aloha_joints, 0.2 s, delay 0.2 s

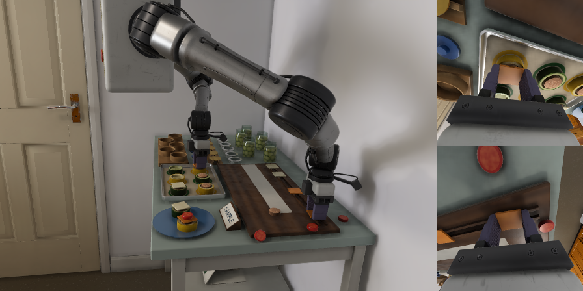R joints 63 45 -101 88 -111 60 -117, 489 -283 34, 0 0 -100, -21 -98 0, 42. L joints 57 40 -119 128 -144 72 -75, 232 154 41, 0 -1 -100, 2 -100 1, 40. Torso joints 599. Base. Camera -38 -1059 495, 26 92 -29, 96 -26 4
[0.990, 0.695, -2.073, 2.230, -2.510, 1.256, -1.303, 0.43, 1.092, 0.784, -1.764, 1.535, -1.935, 1.050, -2.042, 0.45, 0.599, 0.000, 0.000, 0.000]

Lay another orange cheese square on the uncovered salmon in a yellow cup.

[0.991, 0.692, -2.074, 2.229, -2.509, 1.259, -1.304, 0.55, 1.092, 0.783, -1.764, 1.535, -1.935, 1.050, -2.041, 0.42, 0.599, 0.000, 0.000, 0.000]
